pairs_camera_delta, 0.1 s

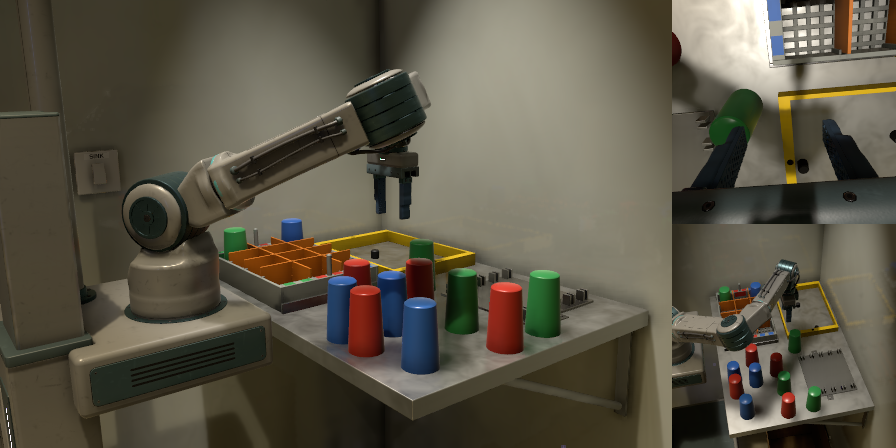R 115 -28 1332, 3 98 21, -57 -16 81, 65. Base. Camera 413, -3 -98 -21

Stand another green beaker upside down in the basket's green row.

position x=+40 y=+14 z=-27 rotation rx=-0.3 ry=+0.1 rz=-0.2 | base forward=+0 left=+0 turn_left=+0.0
